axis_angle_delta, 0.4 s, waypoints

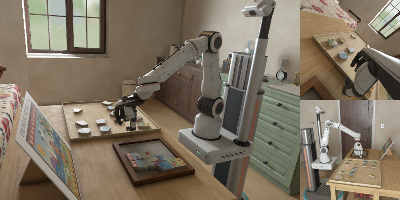R 558 -22 46, -1 -4 -100, 25 -97 4, 29, tips 24 31 155, 24 101 157, 9 62 105, -14 58 93, -30 56 84. Base. Camera 931 988 529, -42 -86 -30, -90 43 7

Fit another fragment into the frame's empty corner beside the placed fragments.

position: -2.1 -13.5 -0.8; rotation: 0.04 -0.04 1.00 12.1; thumb: 0.0 0.0 0.0; index: 0.0 0.0 0.0; middle: 0.0 0.0 0.0; ring: 0.0 0.0 0.0; little: 0.0 0.0 0.0
base: 0.0 0.0 0.0
